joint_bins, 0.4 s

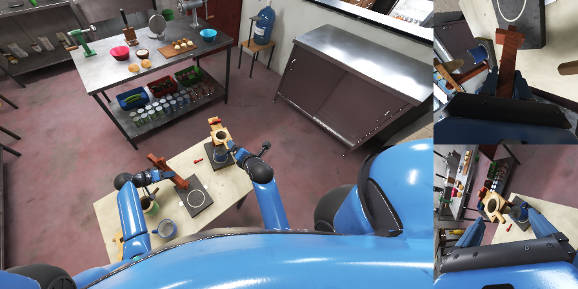R joints -3 -24 137 -1 -58 -135, 456 -199 308, 81 3 -58, -38 -73 -57, 94. L joints 13 -3 97 45 -85 -17, 469 144 155, 28 -65 -70, 17 75 -63, 34. Torso joints 830. Base. Camera 98 -16 943, 53 -12 -84, -22 -97 0

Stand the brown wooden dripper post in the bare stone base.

128 128 128 128 128 128 255 120 121 142 127 129 79 0 128 128 128 128
